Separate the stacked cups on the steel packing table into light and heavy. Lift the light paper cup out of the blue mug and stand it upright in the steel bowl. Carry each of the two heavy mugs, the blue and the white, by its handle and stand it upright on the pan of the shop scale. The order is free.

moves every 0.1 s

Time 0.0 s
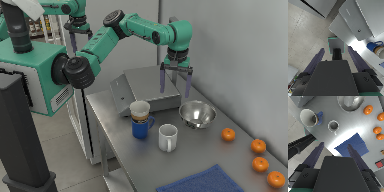C535 R528641449500600500594500467080e474593498 L428644539500600500595500467080e353593539

R498499499500500500460 L498499499
R498503498501499500500 L496500500
R499510497502497499500 L493500502
R499522496504494498500 L489501504
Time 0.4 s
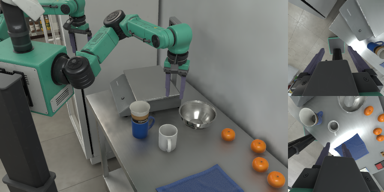C535 R528644448500600502595500470040e475594498 L426645540500600500595500467080e353593539

R499536495507491498500 L486501505
R500545494509489498500 L487501504
R501548494509488498500 L492500502
R501549494508489498500 L497500500
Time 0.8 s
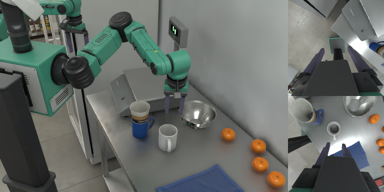C535 R528661446501599513599501484040e480594495 L422645542500600500595500467080e348594540

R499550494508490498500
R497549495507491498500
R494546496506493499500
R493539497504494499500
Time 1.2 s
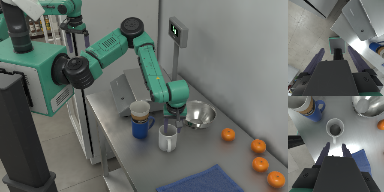C535 R527685444500597525600501498040e489597487 L423645542500600500595500467080e348594540

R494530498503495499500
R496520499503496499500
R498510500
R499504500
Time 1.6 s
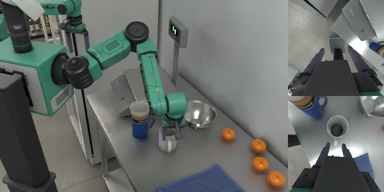C535 R527692444499596528600500503040e493600483 L423645542500600500595500467080e348594540

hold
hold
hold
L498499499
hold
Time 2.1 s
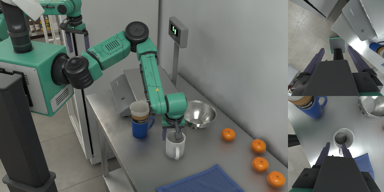C535 R526693444499596528600500503040e493600484 L423645542500600500595500467080e348594540

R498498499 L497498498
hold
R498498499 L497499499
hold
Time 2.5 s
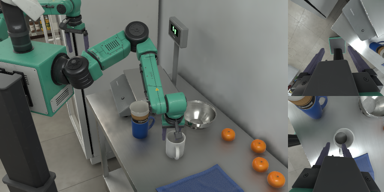C535 R526692444499596528600500503040e493600484 L422645542500600500595500467080e348594540

hold
R501498495
R505497490
R510496483499500500500
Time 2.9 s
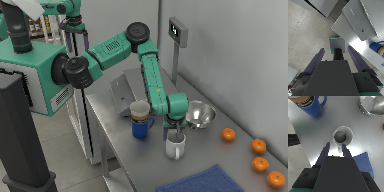C535 R528692442499596528600500503040e494600482 L422645542500600500595500467080e348594540

R513495478498500500500
R512498480498500500500
R510502485497500499500
R505503491
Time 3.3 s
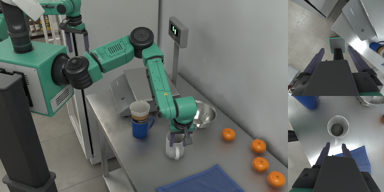C535 R533692434499597524600500503040e497603477 L422645541500600500595500467080e348594540

R501502497498500500500
R499501500499500500500
hold
R499499499
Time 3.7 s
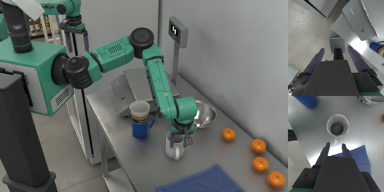C535 R533693434499597523600500503040e498603477 L422645542500600500595500467080e348594540

hold
R499500499
R499508500
R499518501
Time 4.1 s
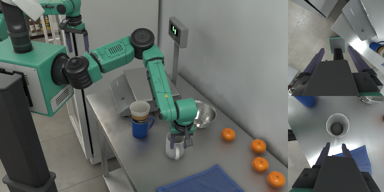C535 R534695434499597523600500503040e498604477 L422645542500600500595500467080e348594540

R499530502
R499538502
R499536502
R499527502
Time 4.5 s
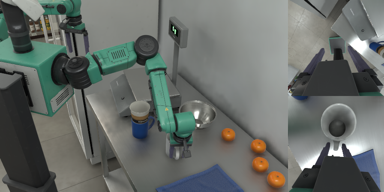C535 R534710435499597524600501503040e501608473 L422645542500600500595500467080e348594540

R498516501
R498507500
R498502500
hold
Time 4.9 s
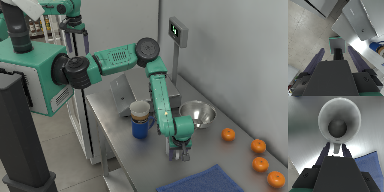C535 R534714436499597523600500503040e502610471 L422645542500600500595500467080e348594540

hold
hold
R499499499500500500460
hold
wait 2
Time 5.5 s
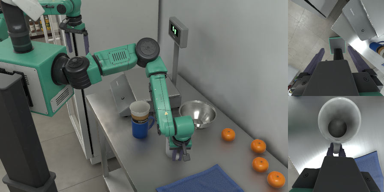C535 R534714436499597523600500503013e502610471 L422645542500600500595500467080e348594540

hold
hold
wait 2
R499493500
R499485501
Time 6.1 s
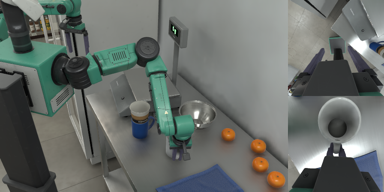C535 R534712436499597523600500503014e501609472 L422645542500600500595500467080e348594540

R498473506
R497462513
R496458525
R495459536
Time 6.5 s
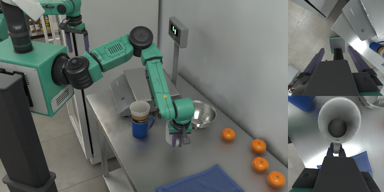C535 R533697443500597522600500503014e496603480 L422645542500600500595500467080e348594540

R495464544
R495469548
R495474551
R495477552
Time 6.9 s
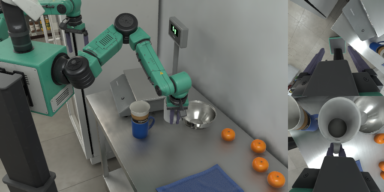C535 R532685464499597522600500503014e482595493 L422645542500600500595500467080e348594540

R494479552
R494481553
R494484554
R493487555
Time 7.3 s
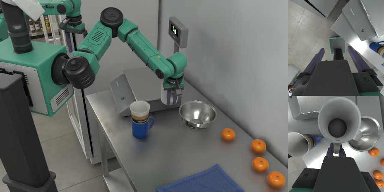C535 R530678487499598522600500503014e468592501 L422645542500600500595500467080e348594540

R493489555
R493492556
R494495554
R494498550
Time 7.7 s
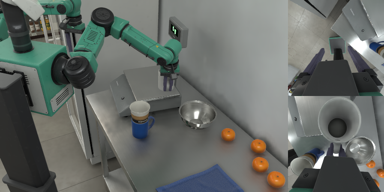C535 R528676508499598522600500503014e458594505 L422645542500600500595500467080e348594540

R495503539
R496506528
R497506514
R498503504
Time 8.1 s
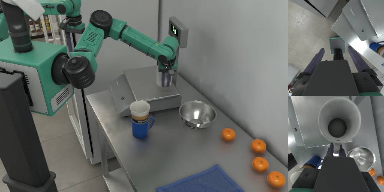C535 R526679522499597522600500503014e456597507 L422645542500600500595500467080e348594540

R499501499
hold
R499498499
hold
R499499499
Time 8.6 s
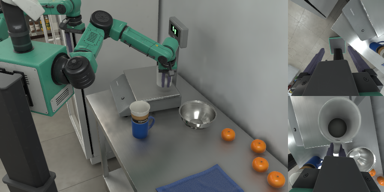C535 R526680522499597523600500503014e456597507 L422645542500600500595500467080e348594540

R498504499
R498510499
R499514498
R499513498
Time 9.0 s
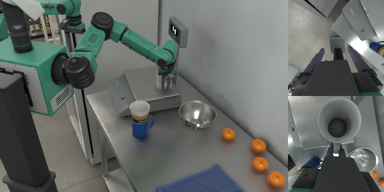C535 R526684522499597523600500503014e457599508 L422645542500600500595500467080e348594540

R499509499
R499503499
R498499499
hold
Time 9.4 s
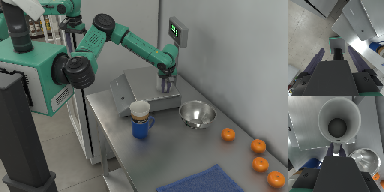C535 R527687521499597523600500503014e457600508 L422645542500600500595500467080e348594540

hold
hold
R499499500500500500526
hold
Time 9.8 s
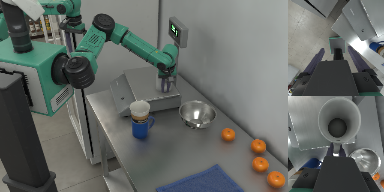C535 R526687522499597523600500503014e457601508 L422645542500600500595500467080e348594540

hold
hold
hold
hold
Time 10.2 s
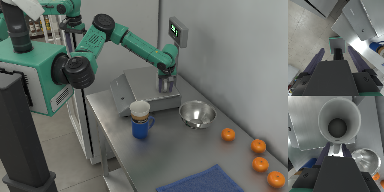C535 R526687522499597523600500503040e457601508 L422645542500600500595500467080e348594540

R499492496501500500492
R499483492
R499470487
R497462480499499500500
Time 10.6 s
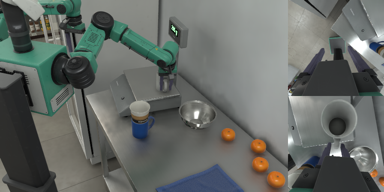C535 R526683520499597524600500503032e456597507 L422645542500600500595500467080e348594540

R491470466499498501500
R484484454499496502500
R479495449499495503500e499487494
R475500449498495504500e500488494
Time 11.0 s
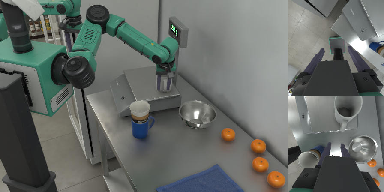C535 R521672502496597523600502508032e454590505 L422645542500600500595500467080e348594540

R472501452497494504500
R470501458497493504500
R474502467497493504500
R479503476497493504500
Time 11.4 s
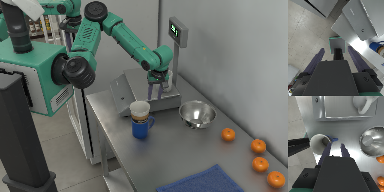C535 R510673485489598519598507516032e454587503 L422645542500600500595500467080e348594540

R487503486498495504500
R494503494
R499502498499499501500
hold
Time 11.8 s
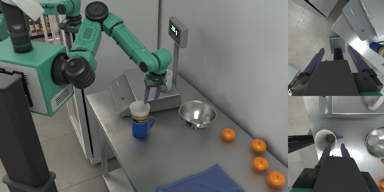C535 R507674481485597517597511521032e455587503 L422645542500600500595500467080e348594540

hold
R498499499
R498500499
R497507500
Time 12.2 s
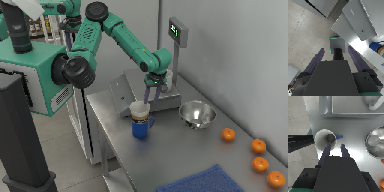C535 R507674481485597517597511521032e455587503 L422645542500600500595500467080e348594540

R496516502
R496521503
R496521503
R496515502
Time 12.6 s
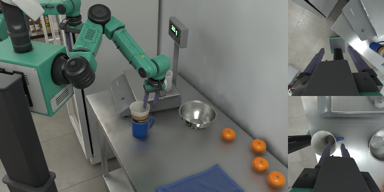C535 R505683483485597516597512521032e456591504 L422645542500600500595500467080e348594540

R497507501
R498502500
hold
hold
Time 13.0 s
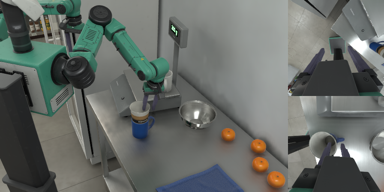C535 R505685483485597517597511521032e456591505 L422645542500600500595500467080e348594540

hold
R499499499500500500474
hold
hold
hold
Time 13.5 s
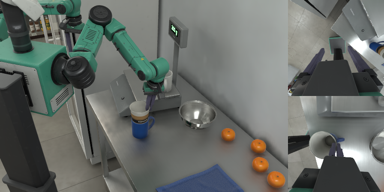C535 R505685483485597516597512521003e456591505 L422645542500600500595500467080e348594540

hold
hold
R500493500
R500486500
R499473500
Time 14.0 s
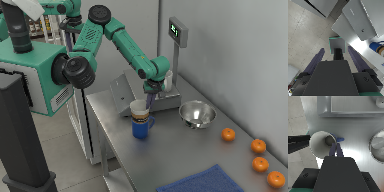C535 R505682483485597516597512521003e455590505 L422645542500600500595500467080e348594540

R500463499500502500500
R508458500500509500500
R519459501500515500500
R533471503500518500500e517494493
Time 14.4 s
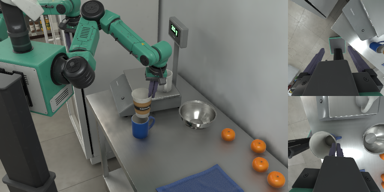C535 R509666484488598518599511509003e452586502 L422645542500600500595500467080e348594540

R545485504500519500500
R553496504501519500500
R556502504501518500500
R556505505500518500500
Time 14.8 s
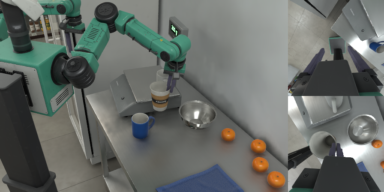C535 R531662485492597521598512482003e467588499 L422645542500600500595500467080e348594540

R555506506500519499500
R555506506500520498500
R554508506501520498500
R550516506501519499500
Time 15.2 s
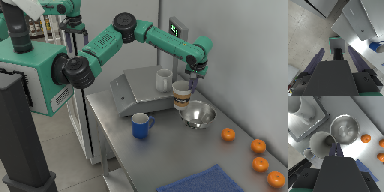C535 R554665488498598522589512456003e484596492 L422645542500600500595500467080e348594540

R545526506501519499500
R534536504501518498500
R523541503501516498500
R512537502501512498500
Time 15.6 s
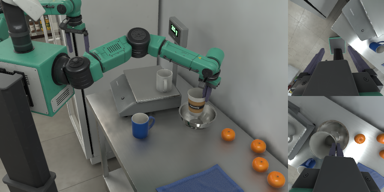C535 R570680490503598522575512435003e494608485 L422645542500600500595500467080e348594540

R504529501500508499500
R500518500500504499500
R499509499
R499503499
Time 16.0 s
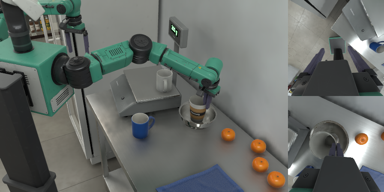C535 R571688490506598521570511429003e495613484 L422645542500600500595500467080e348594540

hold
hold
hold
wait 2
R497498500
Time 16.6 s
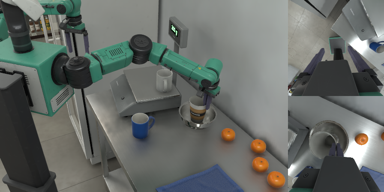C535 R571689490506598521570511429003e495613484 L422645542500600500595500467080e348594540

hold
hold
hold
R498505499
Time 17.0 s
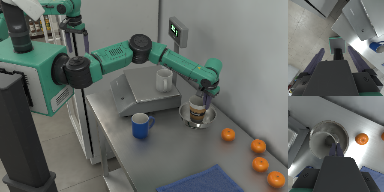C535 R571689491506598521570511429003e495612485 L422645542500600500595500467080e348594540

R498512498
R499515498
R499515498
R499510499
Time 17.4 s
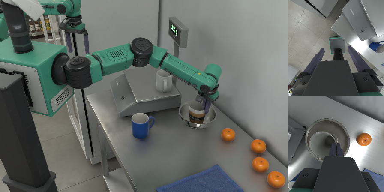C535 R571695490506598521570511429003e496616484 L422645542500600500595500467080e348594540

R498504499
hold
hold
hold
hold
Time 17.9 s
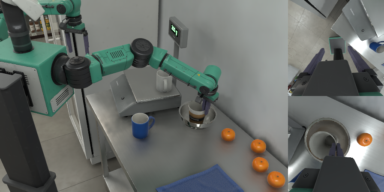C535 R571696490506598521570511429003e496616484 L422645542500600500595500467080e348594540

R499499499500501500529
hold
hold
hold
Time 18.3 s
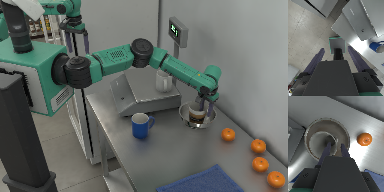C535 R571696490506598521569511429032e496616484 L422645542500600500595500467080e348594540

R498499500
hold
hold
hold
R498492498500500500508
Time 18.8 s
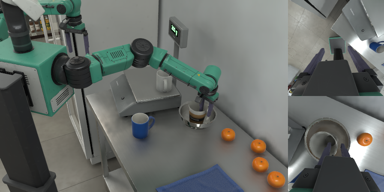C535 R571697490506598521569511429032e496616484 L422645542500600500595500467080e348594540

R497483496
R492473493497502502500
R484467491494504504500
R469474494491506507500
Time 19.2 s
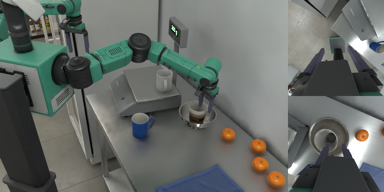C535 R568687488504598517567510426040e493611487 L422645542500600500595500467080e348594540

R455486497490507508500
R448497500490506509500
R446502501491506509500
R445504501491506509500
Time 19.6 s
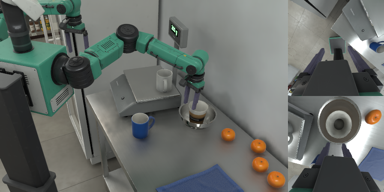C535 R551684488495600505560507420040e481607499 L422645542500600500595500467080e348594540

R445504500491505509500e468497520
R445504500492505509500e468497517
R446504500492505509500e470499514
R448506500492505509500
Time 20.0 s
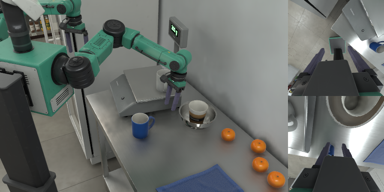C535 R527686488482598493551503414040e467605506 L422645542500600500595500467080e348594540

R451508499492505510500
R463511499493505509500
R476513498494504508500
R488510498496503506500
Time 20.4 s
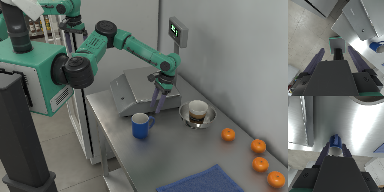C535 R511690488470594485545500411040e460608509 L422645542500600500595500467080e348594540

R495506498
R498502499
hold
hold
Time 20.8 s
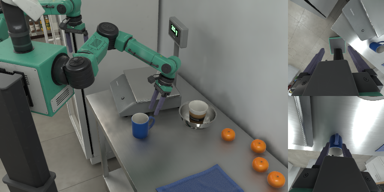C535 R510692488467593484544500410040e461609509 L422645542500600500595500467080e348594540

R497508499
R497519498
R496533496
R495541496500501500500
